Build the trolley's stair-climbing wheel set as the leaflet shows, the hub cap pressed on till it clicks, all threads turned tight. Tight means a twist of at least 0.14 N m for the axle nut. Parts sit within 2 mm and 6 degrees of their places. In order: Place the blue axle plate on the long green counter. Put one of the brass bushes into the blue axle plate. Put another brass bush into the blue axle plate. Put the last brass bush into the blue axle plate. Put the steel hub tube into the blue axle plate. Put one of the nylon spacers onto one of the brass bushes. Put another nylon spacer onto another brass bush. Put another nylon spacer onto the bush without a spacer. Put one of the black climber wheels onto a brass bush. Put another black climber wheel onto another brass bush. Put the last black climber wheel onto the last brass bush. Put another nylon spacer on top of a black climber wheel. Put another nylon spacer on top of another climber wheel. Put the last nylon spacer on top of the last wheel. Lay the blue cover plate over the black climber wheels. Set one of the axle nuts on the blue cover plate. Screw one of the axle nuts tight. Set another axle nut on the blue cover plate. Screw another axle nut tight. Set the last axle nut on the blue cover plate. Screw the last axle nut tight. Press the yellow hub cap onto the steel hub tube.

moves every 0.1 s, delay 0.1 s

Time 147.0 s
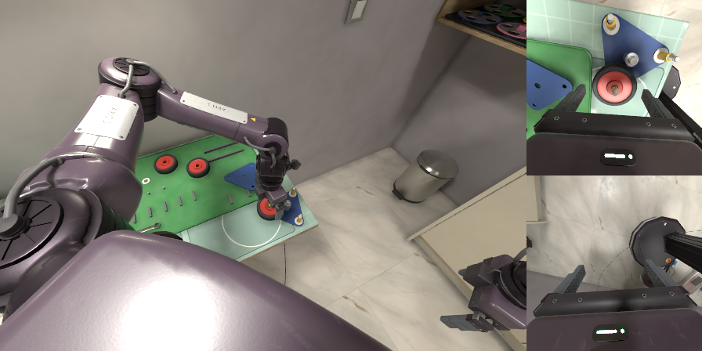C555 R600629260499600500430500429110e621535194 L503656331500600500547500412104e437556335 E530554

L471472517500494500500
L461487523500492500500
L456496526500490500500
L456501527500489500500
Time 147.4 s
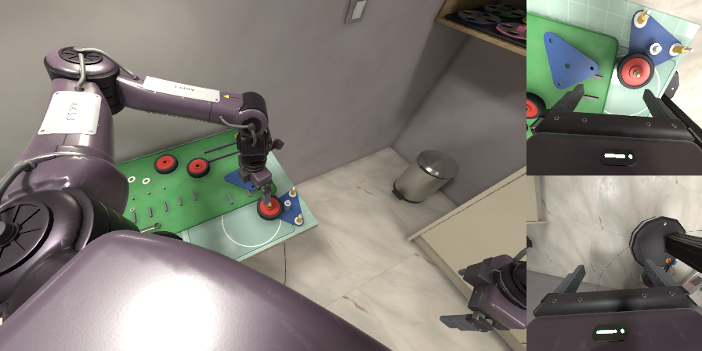C555 R600629260499600500430500429110e621535194 L490646340500600500556500417110e424550331 E530554

L456502528500489500500
L457502527500488500500
L457501526500487500500
L457501526500488501500
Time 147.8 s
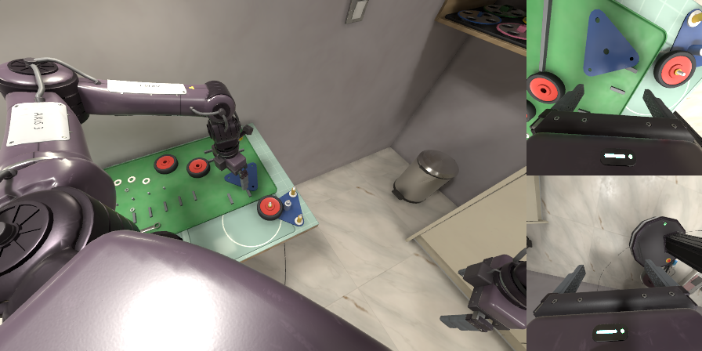C555 R600629260499600500430500429110e621535194 L471647352501600500571499429110e410551324 E530554

L456502527500488501500e486498490
L456502527501488500500e489498490
L457501527501488500500
L458502525500489501500
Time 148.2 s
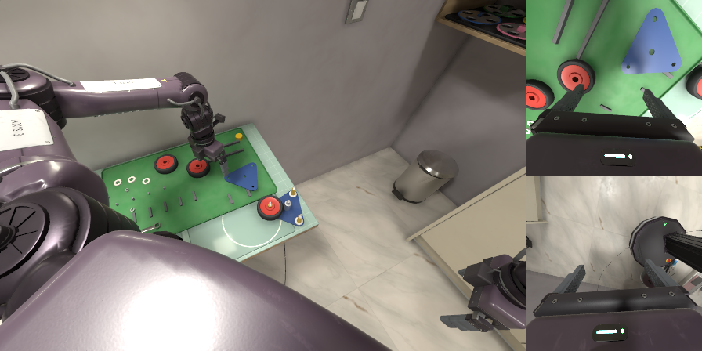C555 R600629260499600500430500429110e621535194 L451648365501600500583500444110e402551318 E530554

L462507523500491500500
L468512520501493500500
L479516513501495501500
L490516505
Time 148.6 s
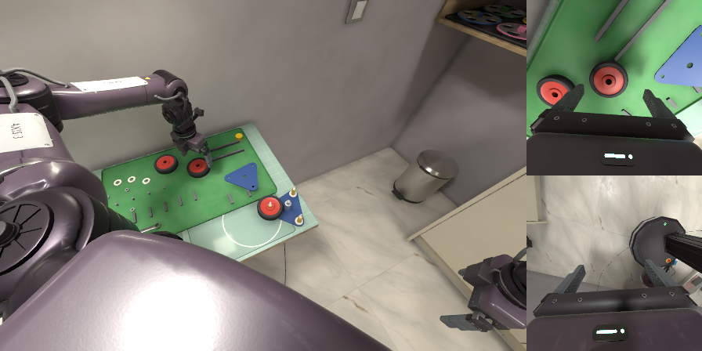C555 R600629260500600500430500429110e621535194 L436653375500600500589500455110e401552317 E530554

L497510501500499500500
hold
L500499499
hold
hold
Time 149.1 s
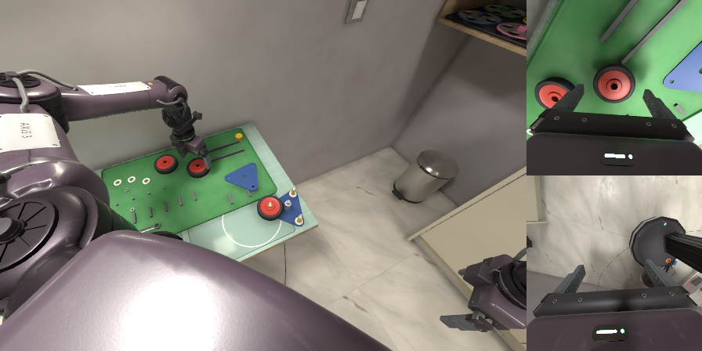C555 R600629260500600500430500429110e621535194 L434657376500600500590500456110e402553318 E530554

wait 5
L501498498
hold
hold
hold
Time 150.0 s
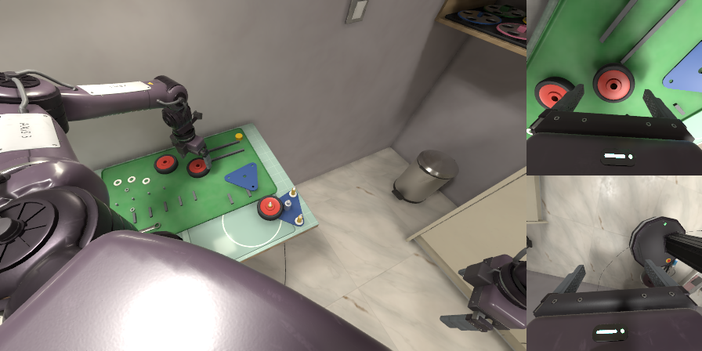C555 R600629260500600500430500429110e621535194 L434656376500600500590500456110e402553318 E530554

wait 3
L500508498
L500516498501500500500
L500517499
L500515500
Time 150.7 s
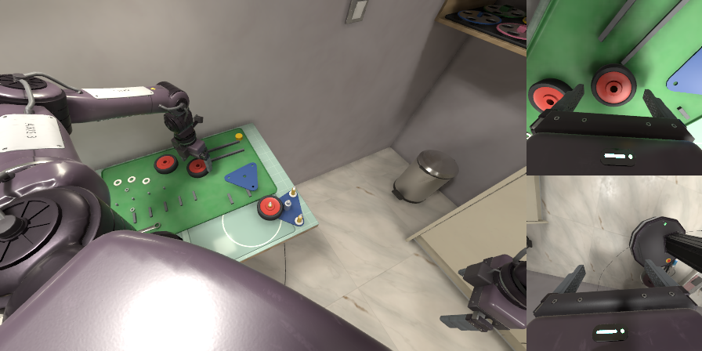C555 R600629260500600500430500429110e621535194 L434661376500600500590500456110e403554318 E530554

L500511499
L500507498
L500503499
hold
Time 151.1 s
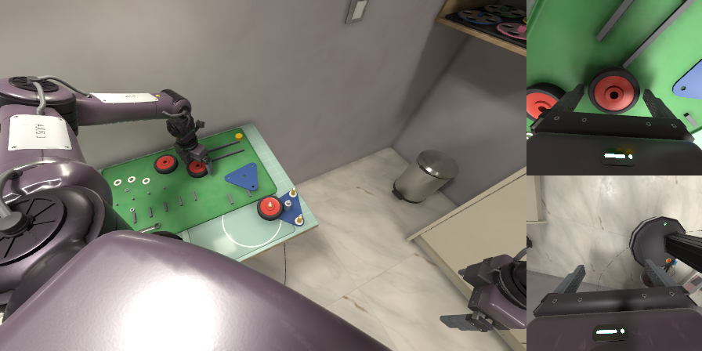C555 R600629260500600500430500429110e621535194 L434666376500600500590500456110e405556320 E530554

hold
L501499499500500500460
L501499499500500500460
L500499499500500500460
hold
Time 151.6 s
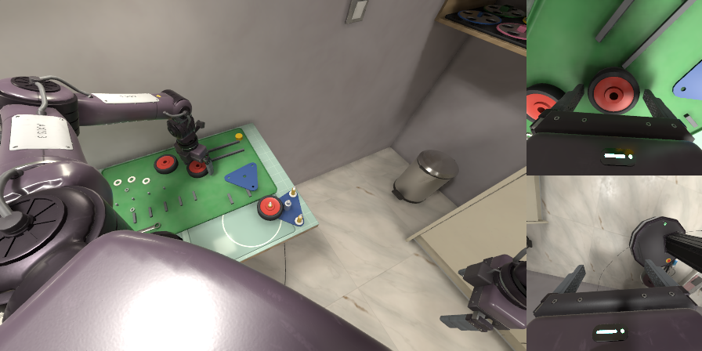C555 R600629260500600500430500429110e621535194 L434666376500600500590500456107e405556320 E530554

L500499498500500500460
L500499498500500500460
L500499499500500500490
L500499499500500500490
L500499499500500500490
hold
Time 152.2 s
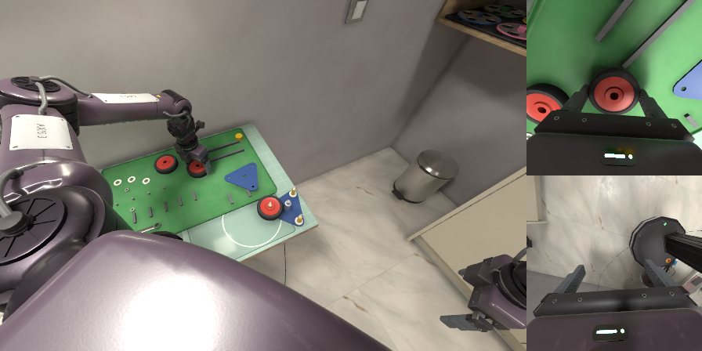C555 R600629260500600500430500429110e621535194 L434666376500600500590500456089e405556320 E530554

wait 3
L500485499
L501471498
L506461495500499500500
L512457491500498500500
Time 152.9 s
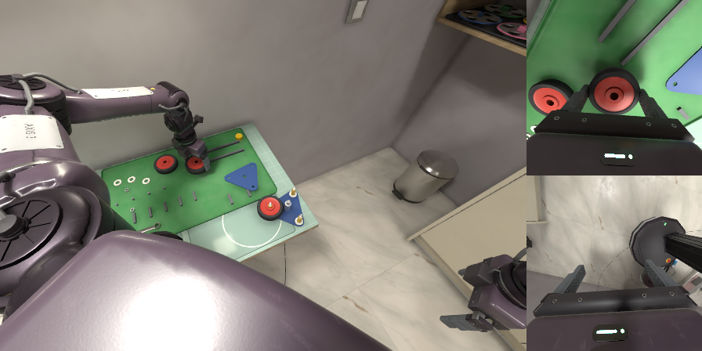C555 R600629260500600500430500429110e621535193 L435658375500600500590500456089e403555318 E530554

Re500498502 L525465484500496500500e498490498
L537479478500493500500
L543489475500492500500
L544496473499492500500
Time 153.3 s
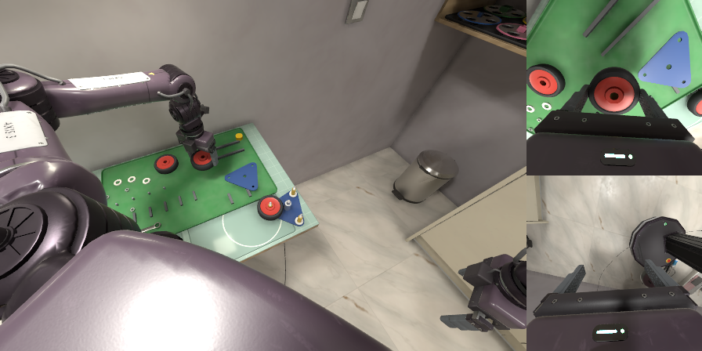C555 R600629260500600500430500429110e621535194 L447645368500600501593500464089e400551316 E530554

L544498472499491500500
L544497473500490500500
L544497473500490500500
L545497473500489500500e524499518
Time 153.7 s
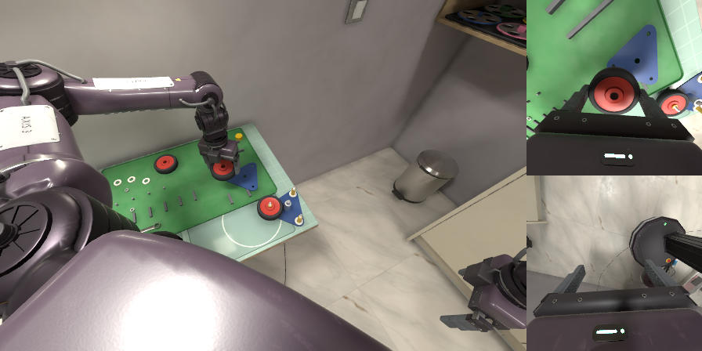C555 R600629260500600500430500429110e621535194 L467645356500600500597500478089e406551321 E530554

L544498473500489500500e529497518
L544498473500489499500e531497517
L544497473500489499500e534502516
L543497473500490500500e538500516
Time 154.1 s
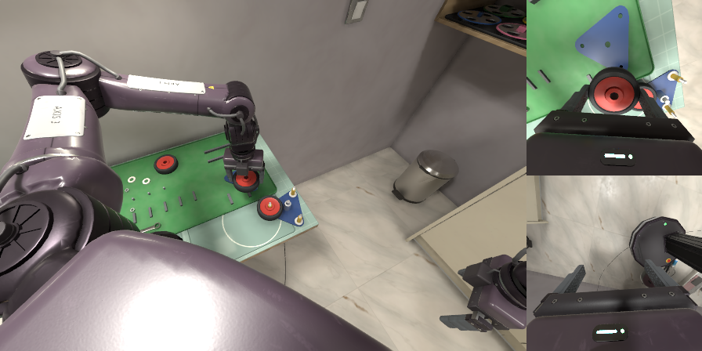C555 R600629260500600500430500429110e621535194 L487644345500600501600500495089e417550328 E530554

L543497474499490500500e542494515
L544497474500490500500e545495513
L544498473500490500500e547494510
L543498473500491499500e548492506
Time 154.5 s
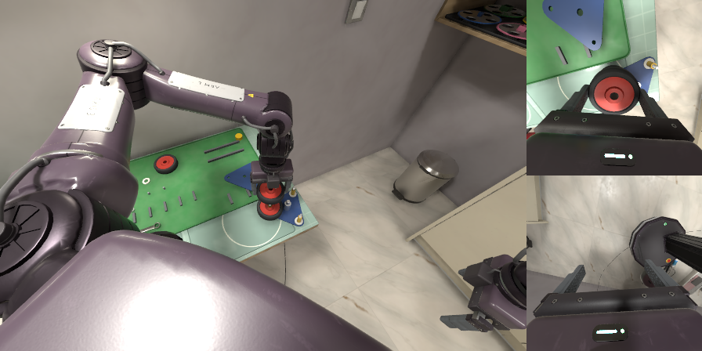C555 R600629260500600500430500429110e621535194 L506643333499600500599501510089e435549335 E530554

L542498475500492499500e546495503
L540499476500493500500e546498500
L531505480500494500500e539497498
L520511487e528501497
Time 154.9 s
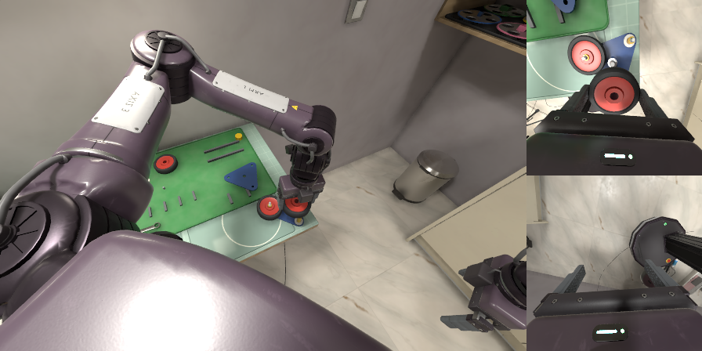C555 R600629260499600500430500429110e621535194 L525643322499600500598500522089e456546336 E530554

L508513494500499499500e514507498
L500513498e506508499
L498510500
L498508500
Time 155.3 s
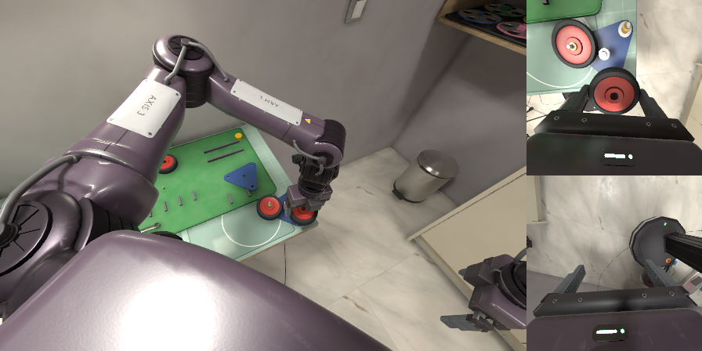C555 R600629260499600500430500429110e621535194 L529649320500600500597500524089e464548335 E530554

L498505500
hold
R499499499
L499499499
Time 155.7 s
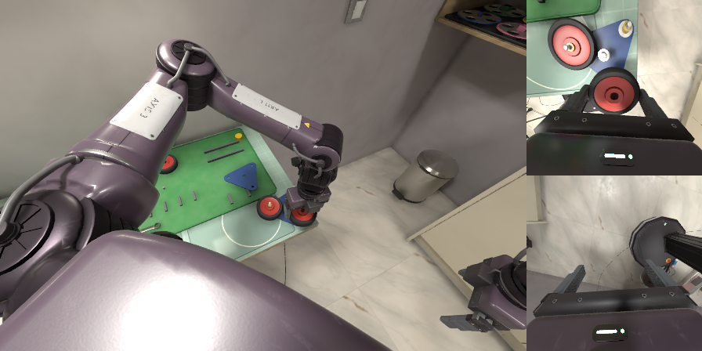C555 R600629260499600500430500429110e621535194 L528652320500600500597500524089e464550335 E530554

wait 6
L498499501
L497499501
hold
hold
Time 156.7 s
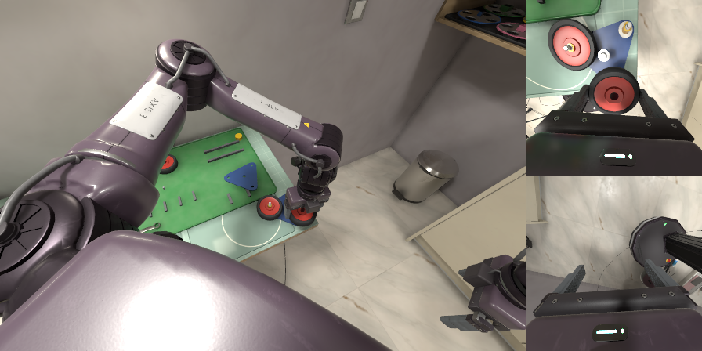C555 R600629260499600500430500429110e621535194 L528652320500600500597500524089e464550335 E530554

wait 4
L499501499
L499504499499500500500
L498507500496500499500
L498509501493500498500
